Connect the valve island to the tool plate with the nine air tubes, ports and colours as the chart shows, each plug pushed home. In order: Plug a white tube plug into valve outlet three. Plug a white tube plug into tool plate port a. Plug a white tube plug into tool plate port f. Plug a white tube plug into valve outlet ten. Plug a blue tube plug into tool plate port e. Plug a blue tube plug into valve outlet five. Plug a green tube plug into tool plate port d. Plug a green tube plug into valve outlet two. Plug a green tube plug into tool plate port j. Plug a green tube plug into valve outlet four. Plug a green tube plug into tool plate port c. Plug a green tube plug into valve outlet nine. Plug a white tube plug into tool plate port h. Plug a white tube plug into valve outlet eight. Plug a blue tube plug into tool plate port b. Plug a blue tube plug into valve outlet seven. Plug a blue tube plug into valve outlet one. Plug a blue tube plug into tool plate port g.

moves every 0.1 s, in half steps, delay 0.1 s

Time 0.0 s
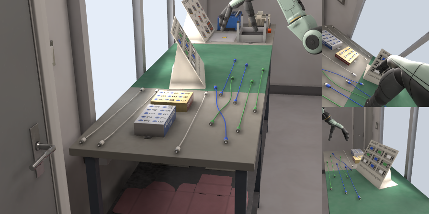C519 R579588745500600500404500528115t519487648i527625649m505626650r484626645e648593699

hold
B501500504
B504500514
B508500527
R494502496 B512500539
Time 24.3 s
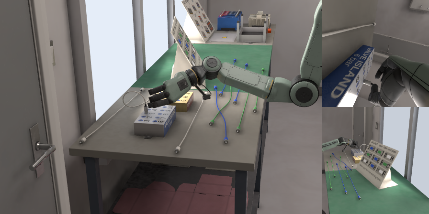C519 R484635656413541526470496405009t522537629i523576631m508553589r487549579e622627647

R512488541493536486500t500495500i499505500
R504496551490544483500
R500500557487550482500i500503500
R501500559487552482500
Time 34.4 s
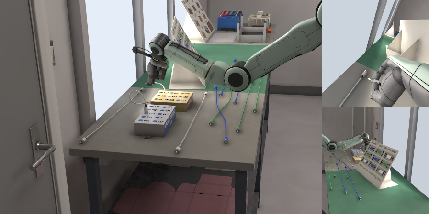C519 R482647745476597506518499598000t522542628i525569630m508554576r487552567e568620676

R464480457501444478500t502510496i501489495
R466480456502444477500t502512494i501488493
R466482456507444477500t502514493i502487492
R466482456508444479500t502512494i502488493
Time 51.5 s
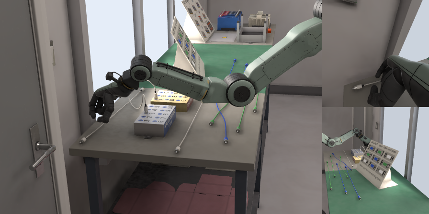C519 R436644633461589476447500585014t522533629i523580631m508553590r487548580e560619633

R489520492
hold
hold
hold
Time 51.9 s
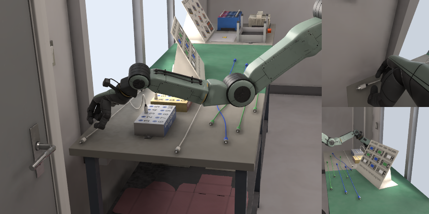C519 R434647631457587476451500587014t522533629i523580631m508553590r487548580e560618631

hold
R488510493
R474520486500498500500
R467528482500496500500
R469532481
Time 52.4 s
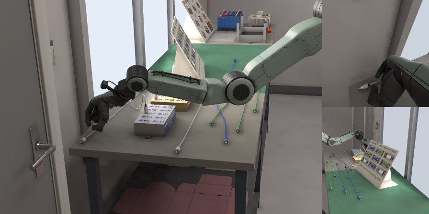C519 R431649630458587476450500587014t522533629i523580631m508553590r487548580e558616631

R475528485500498500500
R484524490500498500500
R491520495
R494518496
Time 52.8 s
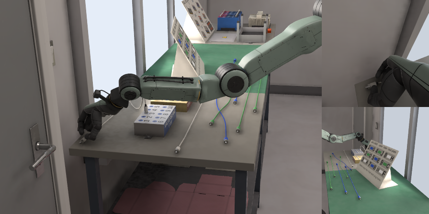C519 R425656626459588475448500586014t522533629i523580631m508553590r487548580e553608629

R495516498
R497512499
R500506500
R500504500
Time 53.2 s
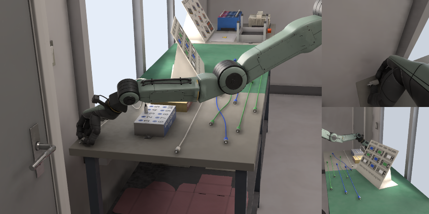C519 R424659626458587475448500585014t522533629i523580631m508553590r487548580e552606629

hold
Rt500502500i500498500
Rt500505500i500495500
hold
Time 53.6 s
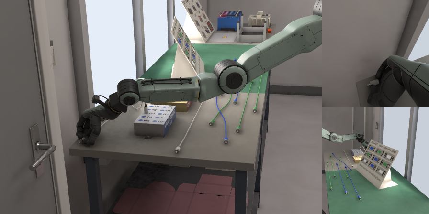C519 R424659626458587475448500585014t522533629i523580631m508553590r487548580e552606629

Ri501495500
Ri501495500
Ri500499500
Rt500498500i500499499
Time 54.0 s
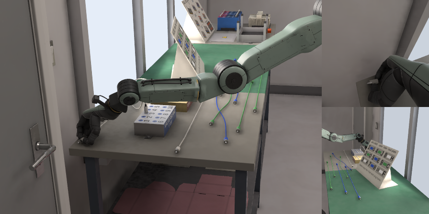C519 R424659625458587475448500586007t523537629i524574631m508553590r487548580e552606628

Rt500505498i501493497m500500498r500501499
Rt501511495i503487494m500500496r500500496
Rt501516493i503484492
R500500500i502488494m500500496r500500496
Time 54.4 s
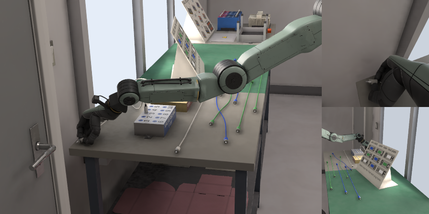C519 R424660626459587475448500586002t523540627i525569629m508553587r487548578e552606629

R500492500t500509497i500492497m500500496r500500497
R500484500t500506498i500494499m500500496r500500497
R500472500m500500496r500501497
R500466500i501493497m500500496r500501497
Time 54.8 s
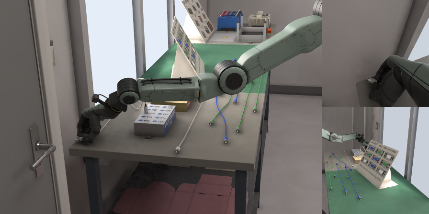C519 R424658626458587475448500586000t523541628i525568630m508553582r487548573e552606629

R500476500t500508497i501492497r500501497
Rm500500497r500501497
hold
Rm500501498r500501498
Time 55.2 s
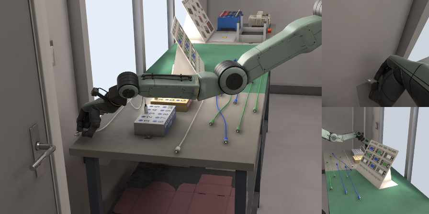C519 R424653626458587475448500586000t523541629i525567630m508553578r487550569e552606629

hold
R500498500
hold
R501498502501498497500
R510488507504492494500
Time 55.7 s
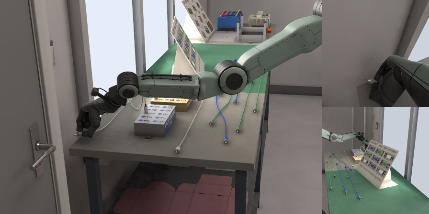C519 R424653626458587475448500586001t523541629i525567631m508554576r487551567e552606629

R522472514509486487500
R539454522516476477500
R550438527521468470500t501510495i502491495r500501500
R561432531528462465500t501512494i502489494
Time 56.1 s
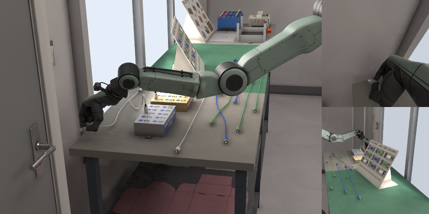C519 R430648629470593478439499579001t523541629i525567631m508554576r487551567e553608631

R566428533532460465500t501514493i502488493
R570426531538460467500t501515492i503487492
R573426528540458468500t501517491i503485491
R577428524542458472500i503484490
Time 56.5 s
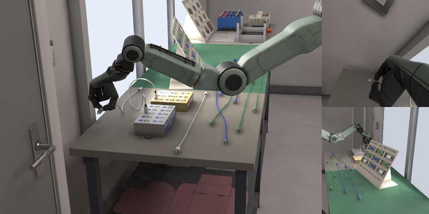C519 R445632637497600498419499558000t523541629i525567630m508554576r487551567e553608633

R584432523544460475500t502517490
R591434519545462479500
R596436512547462482500
R601448504544466486500
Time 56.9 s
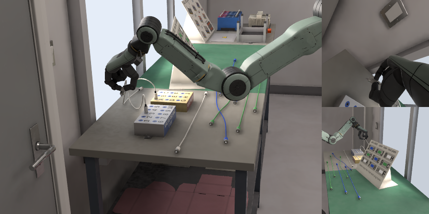C519 R464617644509594532405499530000t523542629i525567630m508554576r487551567e557614630

R602458496541472488500
R606470486538478491500
R615482473534484493500
R618500469529486495500
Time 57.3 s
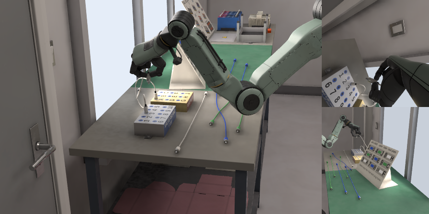C519 R487606645503579561400499507000t523542628i525567630m508554576r487551567e567625624

R615514473522484496500
R596522502519474498500
R571524539516460501500
R546522560514456502500
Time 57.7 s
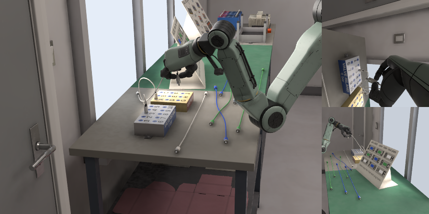C519 R510608641492567574401499490000t523542628i525567630m508554576r487551567e585640621

R526518565511460504500
R513514565506462504500
R506512561506464504500
R502510556504466505500
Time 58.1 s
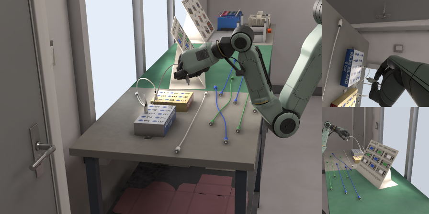C519 R516612655466560572409498458000t523542628i525567630m508554576r487551567e600650635

R499510555503468505500
R499508555503470505500
R497508554503470505500
R494508554503470505500
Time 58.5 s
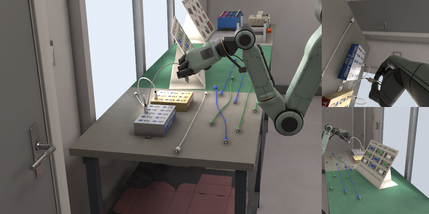C519 R515614667446557563423497437000t523542628i525567630m508554576r487551567e608653647

R492510554503472505500
R490510555503472505500
R490508560501468506500
R488508565501466506500
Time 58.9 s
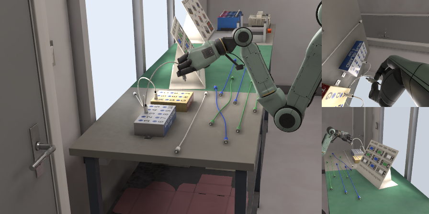C519 R513615679431553550439495421000t523542628i525567630m508554576r487551567e612654656

R486508570501464506500
R486510570501462506500
R486508570501464506500
R486508570499464507500
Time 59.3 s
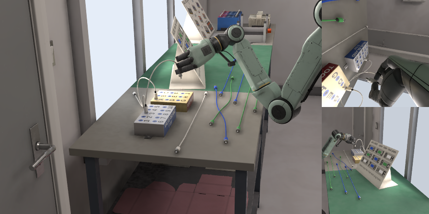C519 R509617693417548529464493407000t523542628i525567630m508554576r487551567e610650669

R486508569499464507500
R486512564500468504500
R488516559500472504500
R488518554500474504500t502514493i502487492m500500499
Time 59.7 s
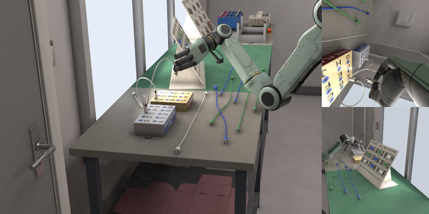C519 R506619707410544504491492401000t523542628i525567630m508554576r487551567e604642684

R491524551500476504500t501510495i501491495m500501498r500501499
R494544538500482504500t501508496i501492496
R494562525499488503500t501507497i501493497
R496558511t501509496i502491496m500500501
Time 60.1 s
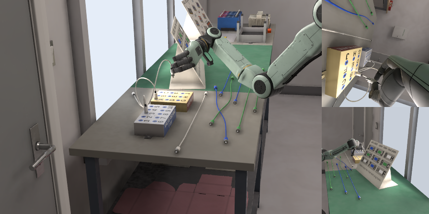C519 R504625718409539487510491401000t524541629i525567630m508555574r487552567e600635694

R498540501t501511494i502490494r500499501
R501520497t501513493i502488493
R502506499t501509496i501492496
Rt500508496i501493496
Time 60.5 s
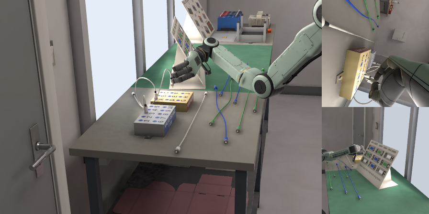C519 R503635719409539485513491401000t524541629i525567630m508555575r487552567e600635693

hold
hold
hold
hold
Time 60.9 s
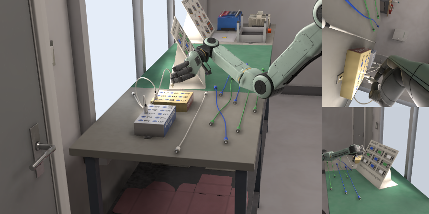C519 R503635719409539485512491401001t523541629i525567630m508555575r487551567e600635693

hold
hold
hold
hold
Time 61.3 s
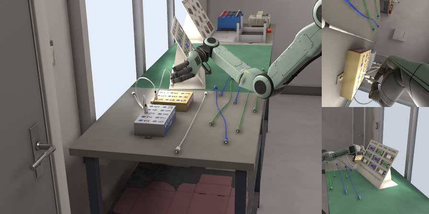C519 R503635719409539485512491401001t523541629i525567630m508555575r487551567e600635693

hold
hold
hold
hold
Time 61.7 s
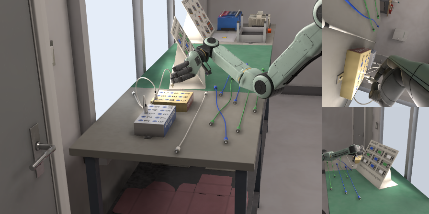C519 R503635719409539485512491401001t523541629i525567630m508555575r487551567e600635693

hold
hold
hold
hold
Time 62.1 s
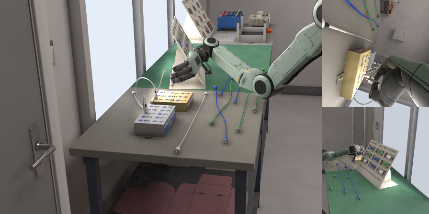C519 R503635719409539485512491401001t523541629i525567630m508555575r487551567e600635693

hold
hold
hold
hold
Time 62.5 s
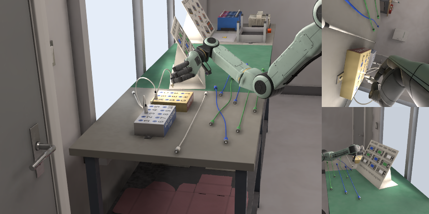C519 R503635719409539485512491401001t523541629i525567630m508555575r487551567e600635693

hold
hold
hold
hold
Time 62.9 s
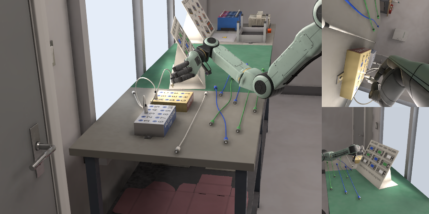C519 R503635719409539485512491401001t523541629i525567630m508555575r487551567e600635693

hold
hold
hold
hold
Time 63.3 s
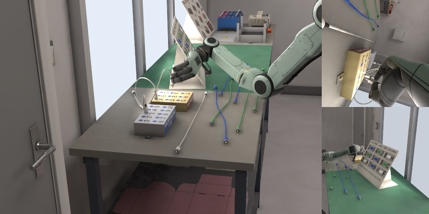C519 R503635719409539485512491401001t523541629i525567630m508555575r487551567e600635693

hold
hold
hold
hold
